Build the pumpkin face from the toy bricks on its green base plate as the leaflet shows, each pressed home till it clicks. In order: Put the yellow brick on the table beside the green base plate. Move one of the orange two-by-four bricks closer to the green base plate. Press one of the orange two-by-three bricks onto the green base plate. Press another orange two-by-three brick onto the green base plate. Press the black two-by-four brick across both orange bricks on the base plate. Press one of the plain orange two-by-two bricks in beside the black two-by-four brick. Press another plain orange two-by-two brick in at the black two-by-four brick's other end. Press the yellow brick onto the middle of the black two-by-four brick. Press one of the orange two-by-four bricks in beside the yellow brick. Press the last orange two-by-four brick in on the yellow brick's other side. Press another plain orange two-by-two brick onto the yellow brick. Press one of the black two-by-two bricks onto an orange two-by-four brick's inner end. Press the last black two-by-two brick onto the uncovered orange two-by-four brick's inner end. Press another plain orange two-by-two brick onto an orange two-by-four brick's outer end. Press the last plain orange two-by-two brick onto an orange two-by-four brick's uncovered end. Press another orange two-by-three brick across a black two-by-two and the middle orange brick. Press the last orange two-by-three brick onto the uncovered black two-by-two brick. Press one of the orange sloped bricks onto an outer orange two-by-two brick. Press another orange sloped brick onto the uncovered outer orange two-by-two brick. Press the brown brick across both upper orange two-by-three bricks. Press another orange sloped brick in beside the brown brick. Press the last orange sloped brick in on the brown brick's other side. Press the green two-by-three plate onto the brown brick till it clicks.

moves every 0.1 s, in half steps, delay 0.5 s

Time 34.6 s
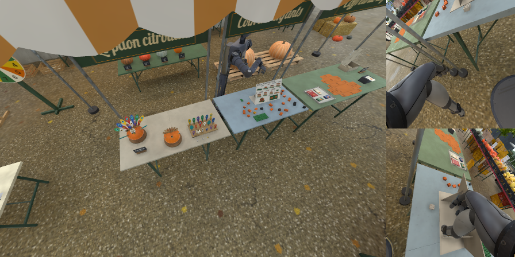C556 R740789680500600500598500481032t515514624i515579625m506543574r490541566l479539559e668746618 L729851771494600502416494553096t515512623i521394624m504394625r487393622l472396602e652778831

hold
hold
Re498508501
Re489542510
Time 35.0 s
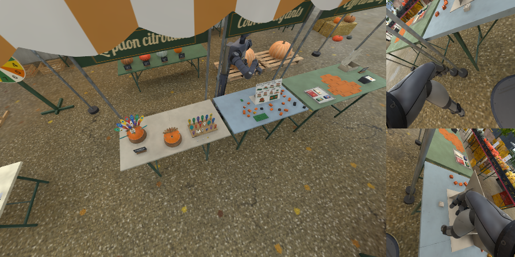C556 R735799689500600500598500481032t515514624i515579625m506543574r490541566l479539559e672755622 L729851771494600502416494553096t515512623i521394624m504394625r487393622l472396602e652778831

Re483572520
Re480584530
Re481584536
Re481582543
Re482580547
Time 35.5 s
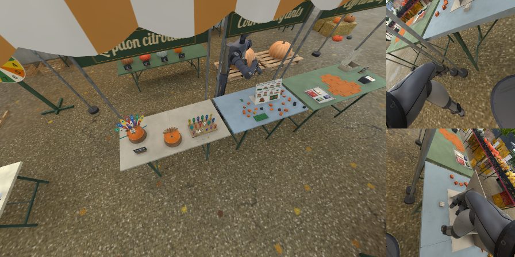C556 R735799689500600500598500481032t515514624i515579625m506543574r490541566l479539559e672759623 L729851771494600502416494553096t515512623i521394624m504394625r487393622l472396602e652778831

Re483576553
Re485574560
Re486570567
Re487564571
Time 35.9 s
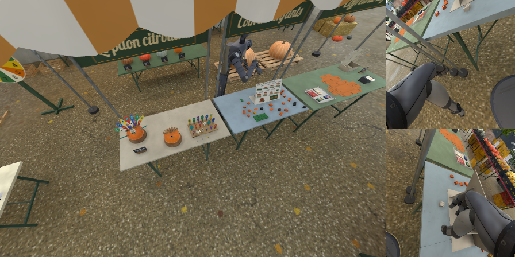C556 R735799689500600501598501481032t515514624i515579625m506543574r490541566l479539559e668772628 L729851771494600502416494553096t515512623i521394624m504394625r487393622l472396602e652778831

R500500500e488558575
Re490550574
hold
hold
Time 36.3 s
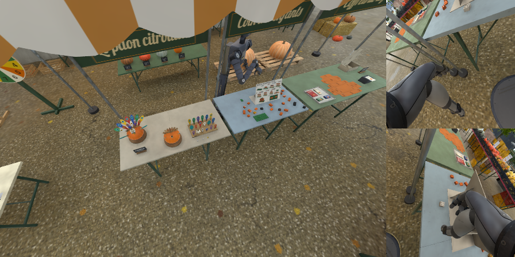C556 R735799689500600501598501481032t515514624i515579625m506543574r490541566l479539559e664792643 L729851771494600502416494553096t515512623i521394624m504394625r487393622l472396602e652778831

hold
hold
B498500497
B494500489
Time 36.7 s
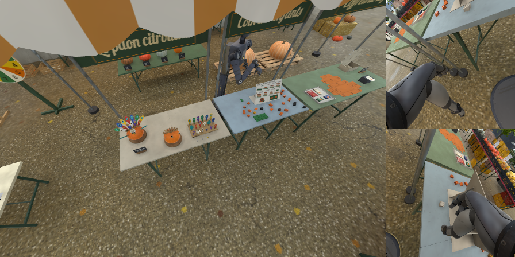C556 R735799689500600501598501481032t515514624i515579625m506543574r490541566l479539559e662802656 L729851771494600502416494553096t515512623i521394624m504394625r487393622l472396602e652778831

R498500501 B490500478
B485501465
B481501454
R496500499 B477501445
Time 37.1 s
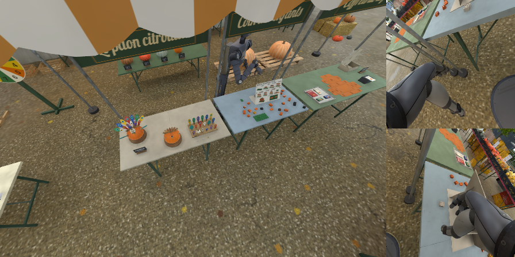C556 R735799689500600500598500481032t515514624i515579625m506543574r490541566l479539559e662802656 L729851771494600502416494553096t515512623i521394624m504394625r487393622l472396602e652778831

B473502436
R500498500500502500500 L500500500 B469503427
R498498501 B466503421
R498498501 B464504417
